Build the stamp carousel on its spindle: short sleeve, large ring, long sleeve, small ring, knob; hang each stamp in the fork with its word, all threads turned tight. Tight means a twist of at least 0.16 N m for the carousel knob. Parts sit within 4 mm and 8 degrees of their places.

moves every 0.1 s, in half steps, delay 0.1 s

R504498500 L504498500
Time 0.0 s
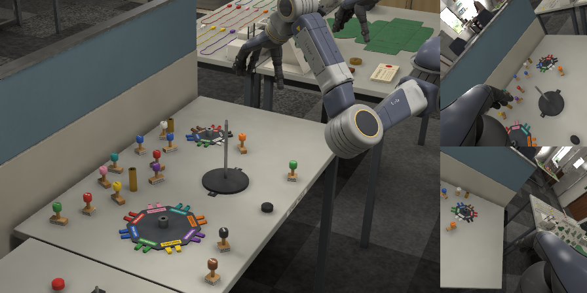C528 R598650708500600500437500578096t515488623i521606624m504606625r487607622l472604602e678621729 L530649620500600500563500422096t515512623i521394624m504394625r487393622l472396602e573650549

B502502502
B507507506
B514515512
B521522518
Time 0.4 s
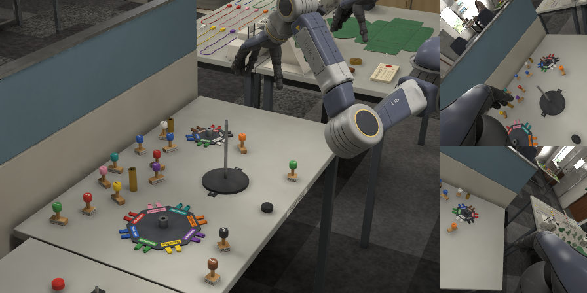C528 R595649707500600500436500577096t515488623i521606624m504606625r487607622l472604602e675621729 L528649618500600500564500423096t515512623i521394624m504394625r487393622l472396602e571650548

B527529524
B532535528
B536540532
B540544536
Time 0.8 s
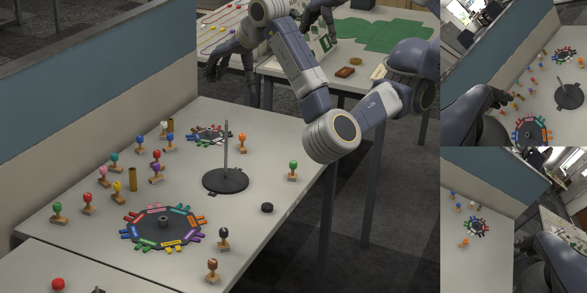C528 R569650701500600500430500572096t515488623i521606624m504606625r487607622l472604602e651621729 L509649608500600500570500428096t515512623i521394624m504394625r487393622l472396602e560650542

B542547539
B544549540
B545550540
B544550540
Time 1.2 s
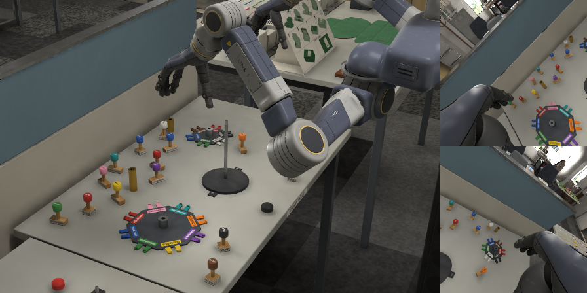C528 R531650688501600500422500563096t515488623i521606624m504606625r487607622l472604602e611621725 L483649588500600500578500437096t515512623i521394624m504394625r487393622l472396602e542650529

B543548539
B541545537
B538541534
B533537530
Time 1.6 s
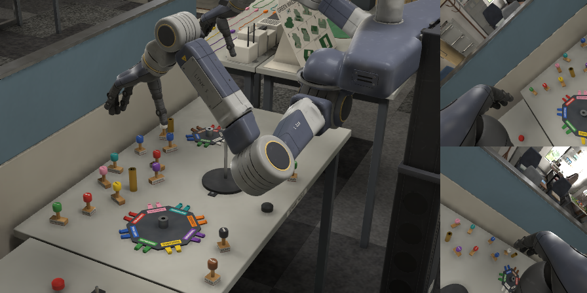C528 R496650670501600500415500553096t515488623i521606624m504606625r487607622l472604602e570621717 L459650565500600500585500447096t515512623i521394624m504394625r487393622l472396602e525650513

B529531526
B523525521
B517518515
B510511509
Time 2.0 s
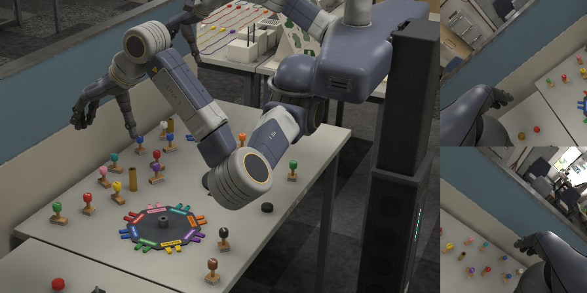C528 R475650657501600500412501547096t515488623i521606624m504606625r487607622l472604602e543621709 L446650549500600500588500453096t515512623i521394624m504394625r487393622l472396602e515650502

hold
hold
hold
R502500500
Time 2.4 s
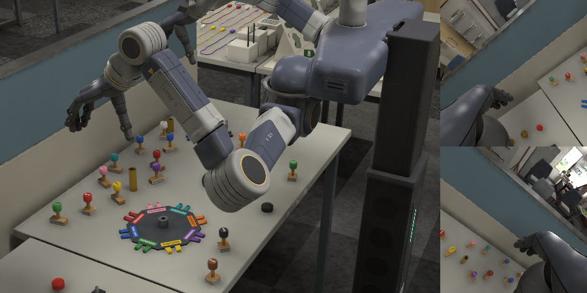C528 R473650656500600500411500546096t515488623i521606624m504606625r487607622l472604602e538621707 L446649548500600500589500454096t515512623i521394624m504394625r487393622l472396602e513650499

hold
hold
hold
hold
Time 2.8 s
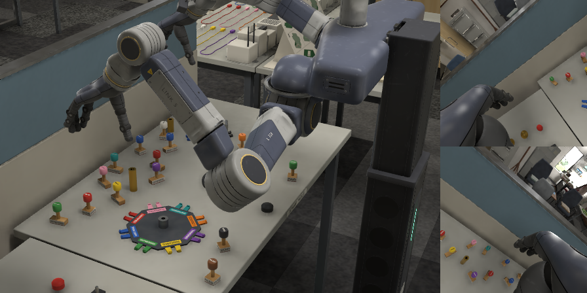C528 R472650655501600500411500546096t515488623i521606624m504606625r487607622l472604602e537621706 L445650547500600500589500454096t515512623i521394624m504394625r487393622l472396602e513650500

hold
hold
hold
Rr500498500
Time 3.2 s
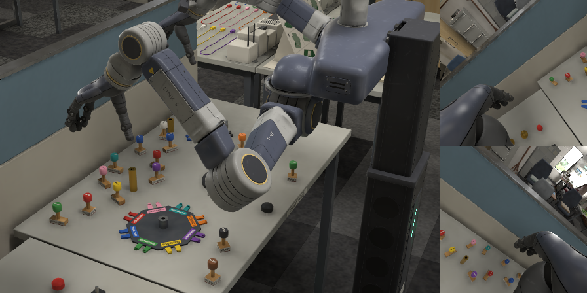C528 R472650655500600500411500546096t515488623i521606624m504606625r487607622l472604602e537621706 L445649548500600500589500454096t515512623i521394624m504394625r487393622l472396602e513650500

Ri501500500m501500500r500475500l501490505
Ri502500500m502500500r501445484l504460505
Ri502500500r502442458l507438483
Rr502465448l506450456
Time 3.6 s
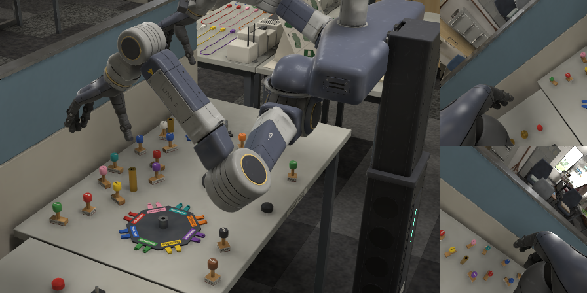C528 R472650655501600500411500546096t515488623i523605624m505606625r488561613l475574609e537621706 L445649547500600500589500454096t515512623i521394624m504394625r487393622l472396602e513650500

Rr501489468l503479457
Rl500499478
Rr501500498l500501494
Rr501500498
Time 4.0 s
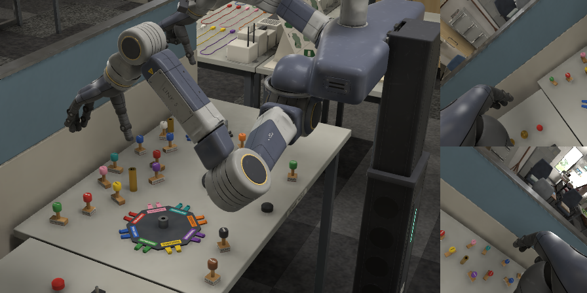C528 R472650655501600500411500546096t515488623i523606624m506606625r490540570l479539563e537621706 L445649547500600500589500454096t515512623i521394624m504394625r487393622l472396602e513650500

Rr500500498l501500498 Lr500502501
Rr500500497l500501497 Li501500500m501500500r500525500l501510505
Rl500500498 Li502500500m502500500r501555484l504540505
Rl500500499 Li502500500r502558458l507562483
Lr502535448l506550456
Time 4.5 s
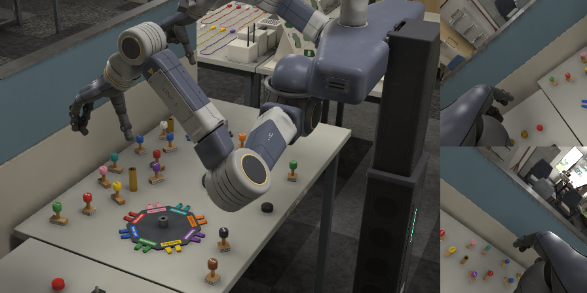C528 R472650655501600500411500546096t515488623i523606624m506606625r490540567l479539560e537621706 L445649548500600500589500454096t515512623i523395624m505394625r488438613l475426609e513650500

Lr501511464l503521457
Ll500501478
Lr500500496l500499494
R504502506t500505501i500492501m500495500 L504502504t500495501i500508501m500505500l500499496
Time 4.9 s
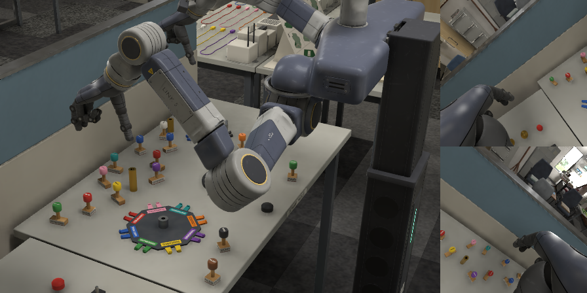C528 R472650655501600500411500546096t515488623i523606624m506606625r490540567l479539560e537621706 L445649548500600500589500454096t515512623i523394624m506394625r490460567l478461563e513650500

R502516522496500502500t500512501i500485501m500488500 L506520514504502498500t500488501i500515501m500512500
R502534544494502504500t500512501i500486500m500488500 L510544528506506496500t500487501i501514500m500512500
R502552568490504506500t500513500i501489500m500488500 L514568542510508494500t500487500i501511500m500512500
R499568586488504506500t500512500i501488500m500488500e552558568 L518586554514510494500t500488500i500512500m500512500e508572508
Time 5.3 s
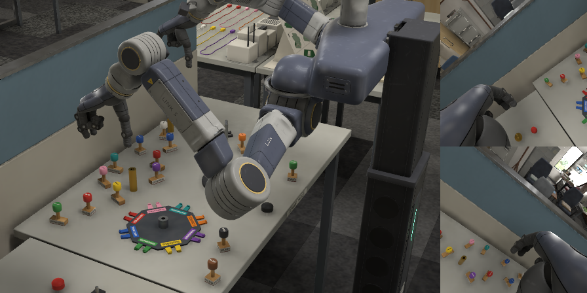C528 R472655662499600497412500547077t515500624i523590625m506594625r490540567l479539560e540625711 L446656552502600503587500451076t515499624i524410625m506406625r490460566l478461560e513654500

R499574596486504508500t500512500i500488500m500488500e564566566 L520596560514512492500t500487500i500513500m500512500e514578512
R501576596486506508500t500512500i500489500m500488500e568572560 L520598558514512492500t500488500i500506500m500512500e512580520
R501578596488506508500t500511500i500495500m501489500e570574550 L520600558514512492500t500496500i500505500m500505500e514580526
R499578596488504508500t500503500i500496500m501495500e572574540 L520602560514512490500t500497500m500505500e516578528
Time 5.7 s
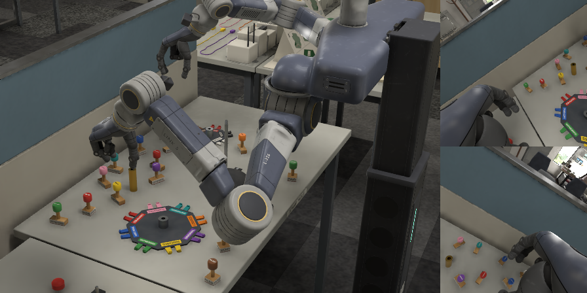C528 R471672682493599487414501550047t515515624i524575625m506579625r490540567l479539560e553639725 L450678565509599514583500444048t515484624i524422625m506421625r490460566l478461560e515671503

R499578596486504508500t500502500m500496500e572574530 L520600560514512490500t500501500i500501500m500501500e516574532
R499578598486506510500r500501499e568574520 L518600560514512490500t500493499i500503499m500504499r500500499l501500499e518570536
R501578598488506510500t500509499i499495500m500495499r500501498l500500498e564570512 L518600560514510490500t500498500i500501500m501502500l501500500e520566540
R501576598488504510500t500503500i500499500m500498500r500500499l500500499e556566504 L518600560512510490500t500494500i500503500m500503500l500500499e520562542
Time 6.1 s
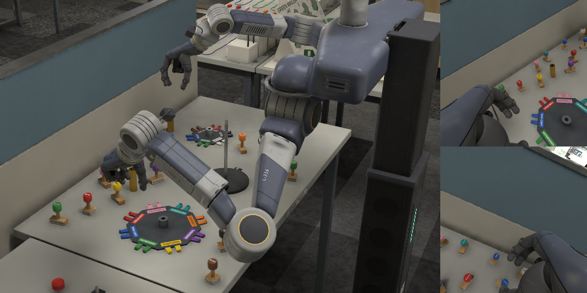C528 R470692706485596476416500554036t515521624i524572625m506572625r490540566l479539559e572659733 L454704580520595524577500436040t515481624i524426625m506425625r490460566l479460559e520691512

R501578596488504508500t499500500i500501500m500501500e546562496 L518600558512512490500t500501500i500499500m500500501l500501500e518556544
R499578596488506508500t500497500r500500501l500500501e536558492 L518600558512512490500m500499500e516550544
R499578596488506510500e526554488 L516596556512510490500i500498500r500500501e512542542
R499578594488506510500i500501500e516550484 L516588552510510490500
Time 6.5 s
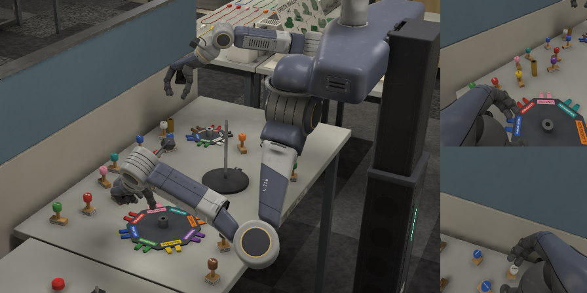C528 R470707724479593468417501556037t515521624i524572625m506573625r490540566l479539559e580669732 L458723592529591530571500430041t515481624i524426625m506425625r490460566l478461559e523700519

R499578596488506510500e502546482 L512566538508508492500
R499576594488504510500e488542480 L508542524506504496500
R499574590490504510500e474536478 L504520510502502498500
R499566582492504508500
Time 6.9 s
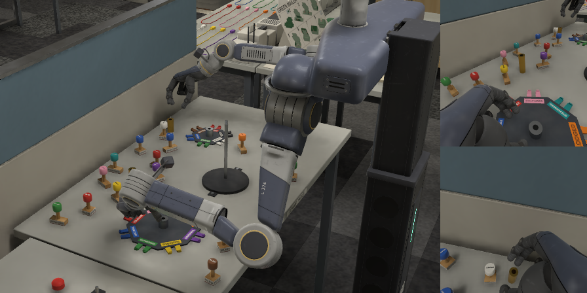C528 R469724745472587460419501559038t515520624i524573625m506573625r490540566l478539560e581679728 L460736600536587533568500426042t515481624i524425625m506425625r490460566l478461559e525706526

R500552562494504506500 L502498498
R502534538496504504500
R502516518498502502500
R502502504
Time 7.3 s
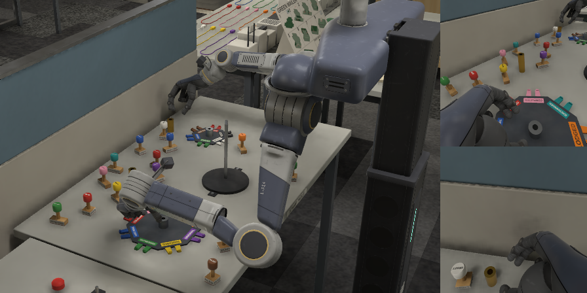C528 R468735757467584456421500561038t515520624i524573625m506573625r490540566l478539560e573684724 L460736600536588532568500426042t515481624i524425625m506425625r490460566l478461559e525706526

hold
hold
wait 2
R502496498
L502498498
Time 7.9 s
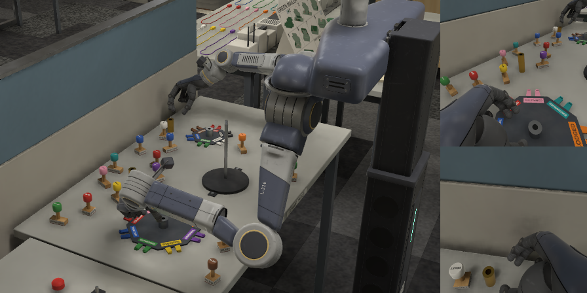C528 R468734757467584457421500561038t515520624i524573625m506573625r490540566l478539560e573684724 L460736600536588533568500426042t515481624i524425625m506425625r490460566l478461559e525706526

R504496498
hold
hold
R500500496i500499500m500499500
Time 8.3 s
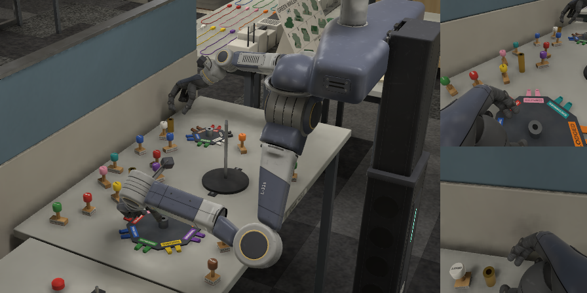C528 R468734757467584457421500561038t515520624i524573625m506573625r490540566l478539560e573684724 L460736600536588533568500426042t515481624i524425625m506425625r490460566l478461559e525706526

R494510488t500504500i500495500m500495500
R488522478
R484532470t500504500i500495500m500495500
R480536468t500503500i500495500m500495500
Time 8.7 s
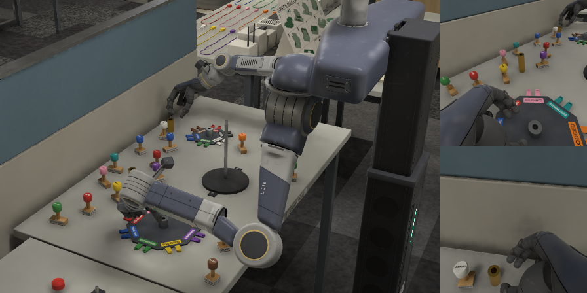C528 R466738754467584457421500561030t515524624i524569625m506569625r490540566l478539560e572685723 L460736600536588533568500426042t515481624i524425625m506425625r490460566l478461559e525706526

R482530472t500503500i500495500m500495500
R488522476t500503500i500495500m500495500
R496512488t500503500i500495500m500495500
R500502496t500504500i500494500m500495500
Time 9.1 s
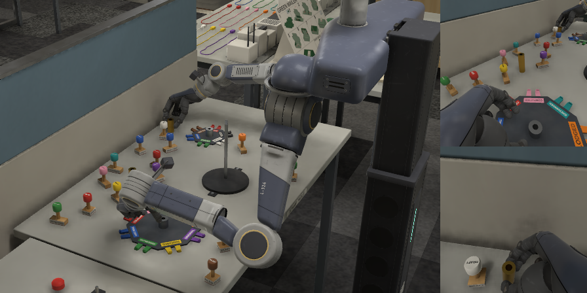C528 R463744748467584457421500561020t515527624i524563626m506562625r490540566l478539560e569688720 L460736600536588533568500426042t515481624i524425625m506425625r490460566l478461559e525706526

Rt500504500i500494500m500495500
Rt500502499i500498499m500499499
Rt500509498i499496498m500497498r500500498l500500498
Rt501516495i498493497m500495497r500500497l501500497
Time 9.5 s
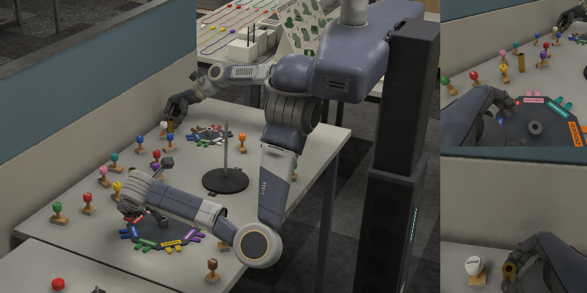C528 R463744748467584457421500561016t515528624i524560626m506559625r490540566l478539560e569688720 L460736600536588533568500426042t515481624i524425625m506425625r490460566l478461559e525706526

Rt502517495i498492497m500494497
R502494498t502517495i498490497m499492497r500500497l501501497
R502476498r500500497
R502458500l500500498e512482516
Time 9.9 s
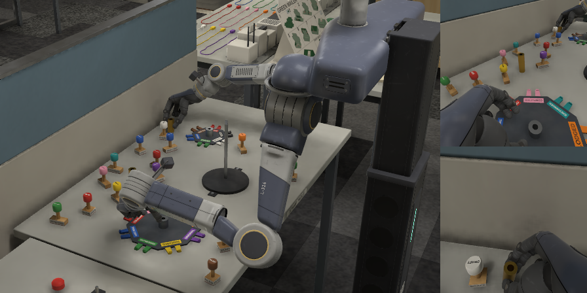C528 R463743748467584457421500561014t515530624i524560626m506558625r491540562l479540556e569688720 L460736600536588533568500426042t515481624i524425625m506425625r490460566l478461559e525706526

R502452500m500493497r500500497l500500498e512478518
R504456498e508482514
R502472498r499501497l500501498
hold
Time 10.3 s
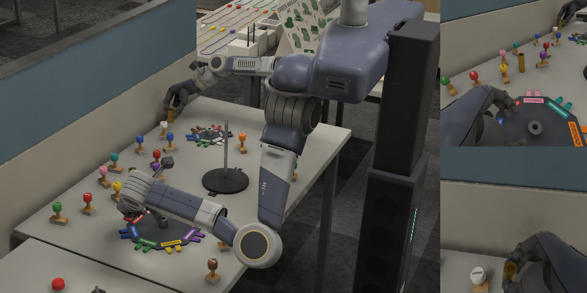C528 R463734748467584457421500561014t515530624i524559626m506558625r490540558l479540553e572684724 L460736600536588533568500426042t515481624i524425625m506425625r490460566l478461559e525706526

hold
Rr500501499l500501499
R504496496
R512486480500494500500
R524474460502488500500r500501499l500500499
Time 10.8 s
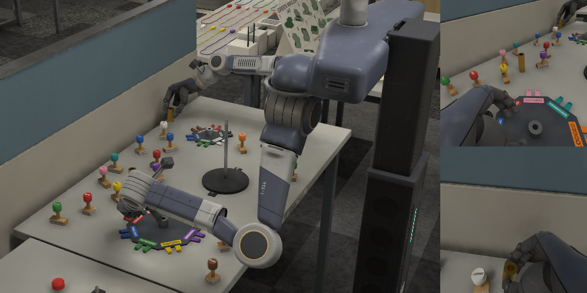C528 R464733747468584456420500560014t515530624i524559626m506558625r490542557l478542552e574684724 L460736600536588533568500426042t515481624i524425625m506425625r490460566l478461559e525706526

R536460436502480500500
R545450418502474500500e552498510
R551444408502472500500e552494512
R553442404502470498500e546492510
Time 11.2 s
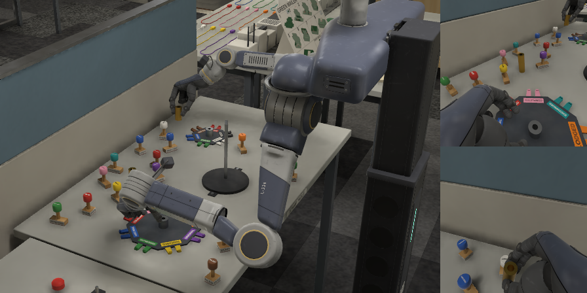C528 R471725733474585453412499547014t515530624i524559626m506558625r490542556l478541551e582685726 L460736600536588533568500426042t515481624i524425625m506425625r490460566l478461559e525706526

R553442402502470498500e538492506
R551440402500470500500e532490506
R551442402500468500500e524488506
R553442402502468498500e518486508
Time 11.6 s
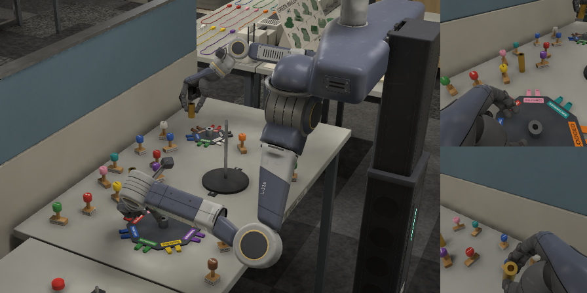C528 R483713711485586450404499527014t515530624i524559626m506558625r490542556l478541551e592683727 L460736600536588533568500426042t515481624i524425625m506425625r490460566l478461559e525706526

R553442402502470500500e512484508
R553442402500470500500e508482508
R551440402502468500500e498478510
R551440404502470500500e492476512
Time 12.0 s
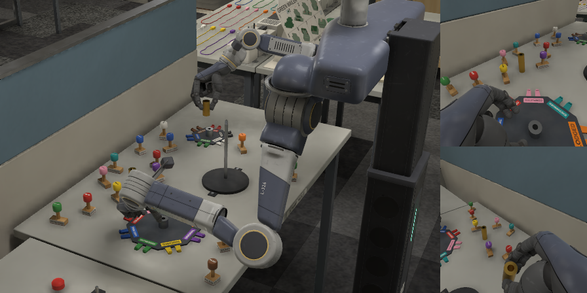C528 R495700690497587450400499504014t515530624i523559626m506558625r490542556l478541551e596680729 L460736600536588533568500426042t515481624i524425625m506425625r490460566l478461559e525706526

R547448410500472500500e486478512
R542454420500476500500
R534464440500482500500
R524478456500486500500
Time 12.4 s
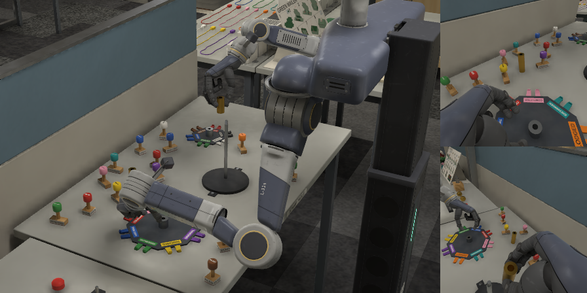C528 R505690672506587452401499485014t515530624i524559626m506558625r490542556l478541551e594675731 L460736600536588533568500426042t515481624i524425625m506425625r490460566l478461559e525706526

R516496470500490500500
R512510478500494500500
R506510488500496500500
hold
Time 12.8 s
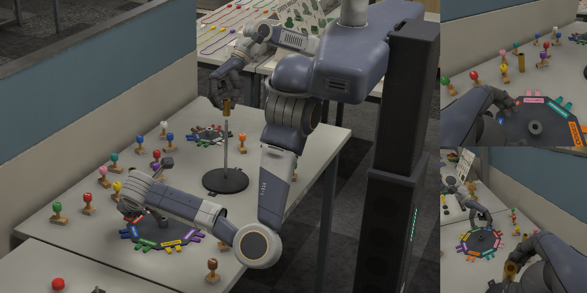C528 R508690666510588453402499478014t515530624i524559626m506558625r490542556l478541551e592675731 L460736600536588533568500426042t515481624i524425625m506425625r490460566l478461559e524706526

hold
hold
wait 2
R504500502
hold
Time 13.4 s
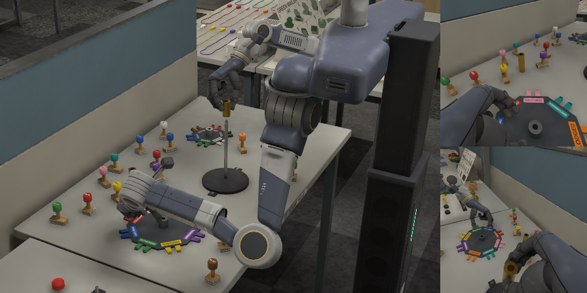C528 R508690666510588453402499478014t515530624i524559626m506558625r490542556l478541551e592675731 L460736600536588533568500426042t515481624i524425625m506425625r490460566l478461559e525706526

hold
hold
R502508498500500498500 L516518512t500495500i500504500m500505500
R504518498502500496500 L528536522
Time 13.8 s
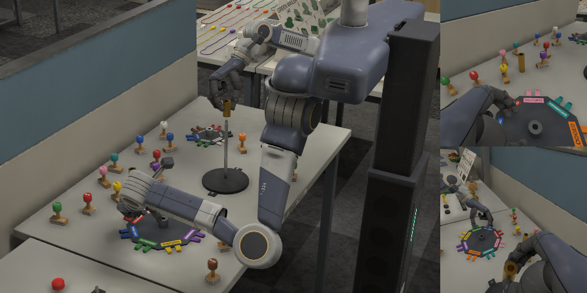C528 R508690666510588453402499478014t515530624i524559626m506558625r490542556l478541551e592675731 L460737600536588533568500426041t515481624i524425625m506425625r490460566l478461559e525706526

R504520498 L532540524i500504500m500505500
R502520500 L530534522t500497500i500504500m500505500
R502520500 L518520514t500497500i500504500m500505500
R502522500e508506496 Lt500497500i500504500m500505500
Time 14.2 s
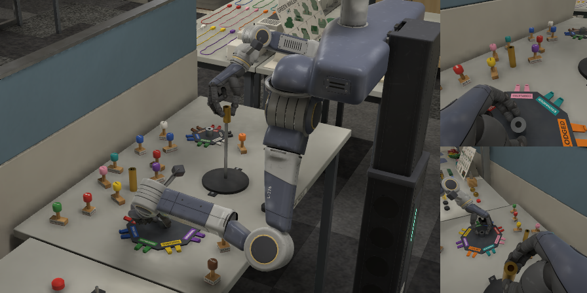C528 R508695666511588454402501478014t515530624i524559626m506558625r490542556l478541551e593677730 L466745605536587533568500426029t515476624i524431625m506432625r490460566l478461559e531711531

R502530498 Lt500497500i500504500m500505500
R504544500 Lt500497500i500504500m500505500
R502562500t502516495m500494498r500501500 L502500500t500496500i500504500m500500499
R502572498 Lt500501500i500504500
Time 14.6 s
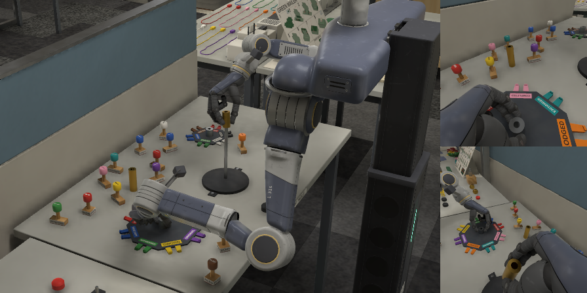C528 R508705666511588453402501478013t516531624i524559626m506559625r490543556l478541551e596682727 L466745605536588533568500426021t516473624i524436625m506437625r490460566l478461559e531711531

R504574500e518532480 Li500502500m500499500
R504572502e518528482 Lt500493498m500504499r500500499
R502572500e516528480 Lt501488497i499504498m500507498r500500497l501499498
R502574500 Lt500492499i499503499m500505499
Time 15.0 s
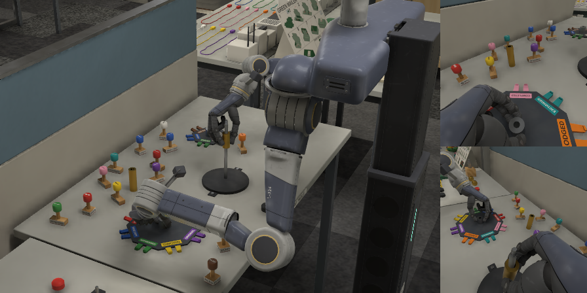C528 R508721666511588453402501478013t517531624i524559626m506559625r490543556l478541551e600689723 L466745605536588532568500426020t515472624i524437625m506437625r490460565l479461559e531711531

R502574502 Lt500492499i499504499r500500497l501499497
R502570502 L502496500t501490498i499505499m500505499r500500497
R502558502 L502482500t501489497i499505498m500506498r500500497l500500498
R502542502 L502464500t501489497r500500497l500500498
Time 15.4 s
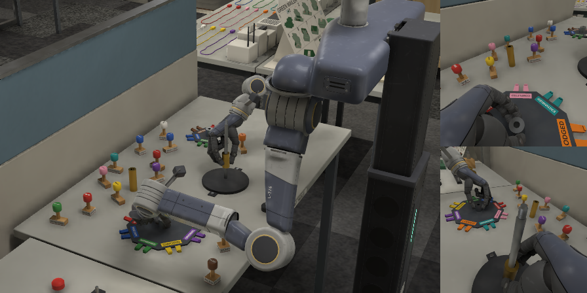C528 R508735666511588453402501478013t517531624i524559626m506559625r490543556l478541551e602694719 L467745605536588532568500426019t515472624i524438625m507437625r490460562l479460556e531711531

R502528502 L502448500t501487496i499506498m499507497l500500498
R502516502 L502440498t501485496i499507498m499508497r500499497l500499498
R502508500t500515496i498489496 L502446500t501484495m499508496l500499498e480484482
L502460500r500499498l500499498e484486486
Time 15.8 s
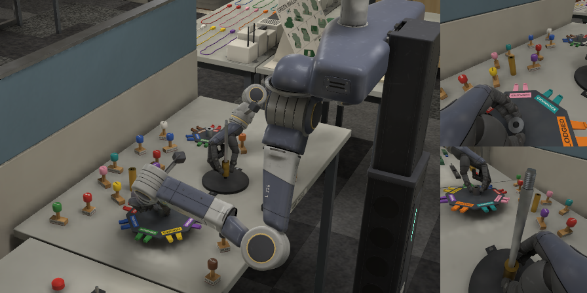C528 R508741666511588454402501478013t517531624i524559626m506559625r490543556l478541551e603697716 L466734605536588533568500426018t515471624i523438625m506437625r490460559l478460553e529709529

L502478500r500499498l500499498e492494494
Le496498498
hold
Lr500498499
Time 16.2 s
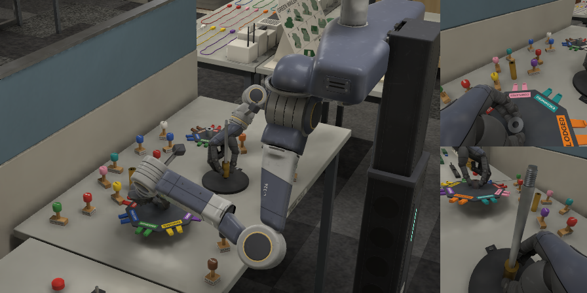C528 R508741666511588454402501478013t517531624i524559626m506559625r490543556l478541551e603697716 L466730605536588533568500426018t515470624i524438625m505437625r490459556l478458551e527707527

hold
hold
Rt499515495 L504496500
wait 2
L502498500
